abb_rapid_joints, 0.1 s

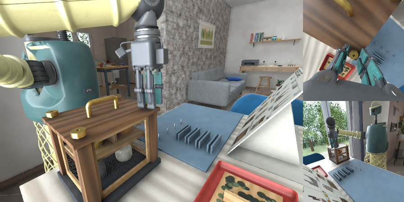R joints 107 45 87 96 -78 -97 -133, 771 -219 216, 1 0 -100, -8 100 0, 33. Torso joints 489. Base. Camera 970 -546 328, -49 82 -29, 86 50 -3
MoveAbsJ [107.3,45.5,86.7,96.3,-77.6,-97.2,-133.5], vmax, fine, tool0;
g_MoveTo 33.0;
Set_torso [489.4];
Set_base [0.0,0.0,0.0];

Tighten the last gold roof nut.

MoveAbsJ [107.3,45.5,86.7,96.3,-77.5,-97.2,-133.2], vmax, fine, tool0;
Set_base [0.0,0.2,0.0];
